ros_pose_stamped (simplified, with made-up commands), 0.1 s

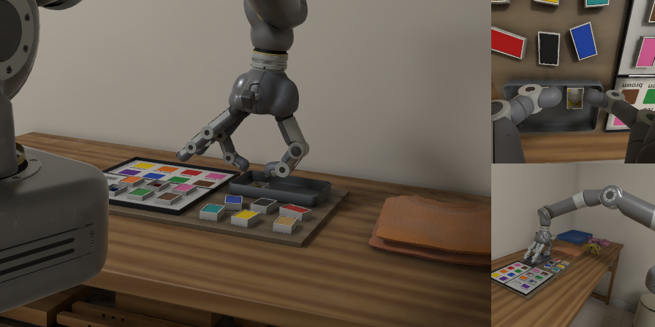R 766 214 60, -1 6 -100, -27 96 6, 27, tips 0 -26 158, 30 123 158, 0 24 160, -30 122 158. Camera -237 -502 374, 78 58 -24, 60 -80 6
pose: {position: {x: 0.7660, y: 0.2135, z: 0.0596}, orientation: {x: 0.134, y: -0.991, z: -0.029, w: 0.002}}
gripper: {position: 0.0274}
thumb: {thumb_x: 0.0000, thumb_y: -0.0265, thumb_z: 0.1579}
index: {index_x: 0.0303, index_y: 0.1234, index_z: 0.1581}
middle: {middle_x: 0.0000, middle_y: 0.0242, middle_z: 0.1599}
ring: {ring_x: -0.0303, ring_y: 0.1225, ring_z: 0.1585}

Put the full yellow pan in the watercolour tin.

pose: {position: {x: 0.7319, y: 0.1922, z: 0.0612}, orientation: {x: 0.122, y: -0.992, z: -0.025, w: 0.003}}
gripper: {position: 0.0276}
thumb: {thumb_x: 0.0000, thumb_y: -0.0264, thumb_z: 0.1579}
index: {index_x: 0.0303, index_y: 0.1235, index_z: 0.1580}
middle: {middle_x: 0.0000, middle_y: 0.0244, middle_z: 0.1599}
ring: {ring_x: -0.0303, ring_y: 0.1243, ring_z: 0.1570}
